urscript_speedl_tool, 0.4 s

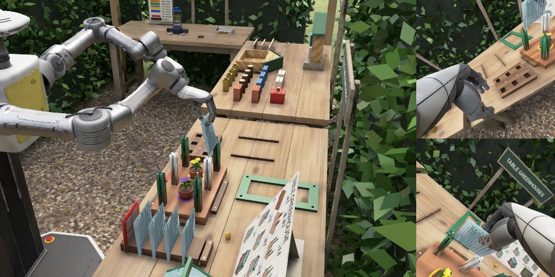R -11 644 1302, 22 97 -10, 96 -23 -18, 0, tips 17 42 134, 25 58 135, 7 57 135, -11 56 131. L -157 686 1710, 0 100 -1, -97 1 24, 42, tips 14 -22 134, 25 -80 135, 6 -80 135, -11 -80 132. Base. Camera 926, 0 48 88, 100 1 0

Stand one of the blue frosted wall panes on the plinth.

speedl(in_tool([0.002, -0.003, 0.013, -0.01, 0.06, 0.01]), a=5) # right
rq_move(255) # right
set_thumb([0.000, 0.000, 0.000]) # right
set_index([0.000, 0.000, 0.000]) # right
set_middle([0.000, 0.000, 0.000]) # right
set_ring([0.000, 0.000, 0.000]) # right
speedl(in_tool([0.000, 0.000, 0.000, 0.00, 0.00, 0.00]), a=5) # left
rq_move(152) # left
set_thumb([0.000, 0.000, 0.000]) # left
set_index([0.000, 0.000, 0.000]) # left
set_middle([0.000, 0.000, 0.000]) # left
set_ring([0.000, 0.000, 0.000]) # left
set_base([0.000, 0.000, 0.000])
